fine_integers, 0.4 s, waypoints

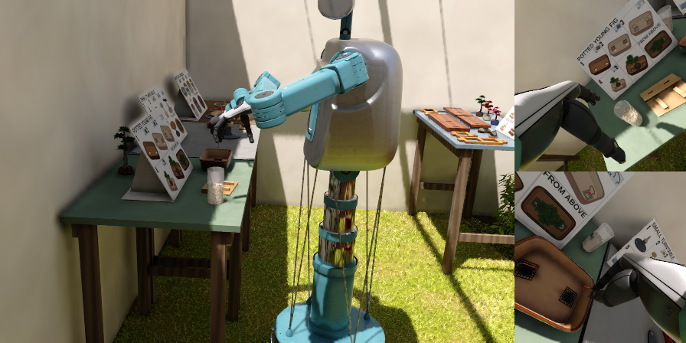R 513 -402 111, -1 -13 -99, 99 -15 1, 0, tips 15 39 124, 16 52 126, 7 44 69. L 395 109 243, 0 0 -100, -100 0 0, 96, tips 15 12 123, 21 -106 124, 4 -106 125. Base. Camera 243 1847 678, 4 -95 -30, -100 -5 4
51338,-40240,11111,23097,19777,-1428,0,1524,3921,12407,1641,5236,12586,663,4405,6861,39503,10893,24324,22214,-22204,-5,9600,1522,1198,12310,2118,-10567,12423,410,-10621,12529,0,0,0

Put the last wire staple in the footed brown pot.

51393,-39736,9753,22880,19573,-1875,0,1529,4374,12325,1658,4835,12460,659,4405,6938,39495,10897,24337,22215,-22207,-2,9600,1522,1198,12310,2118,-10567,12423,410,-10621,12529,-3,2,-1
